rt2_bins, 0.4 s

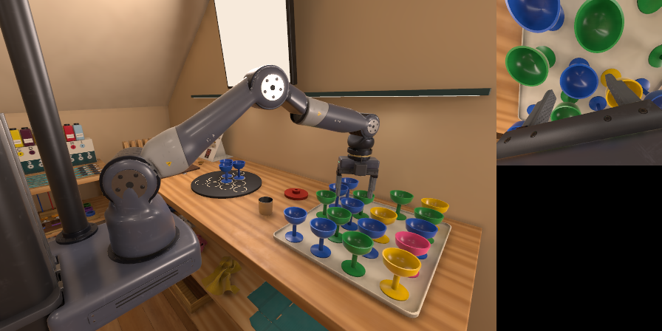R 641 -260 128, 0 0 -100, 57 -82 0, 87. Base. Camera -67 -523 445, 64 70 -30, 73 -68 -2

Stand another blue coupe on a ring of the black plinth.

0 127 128 105 128 128 128 61 128 128 128
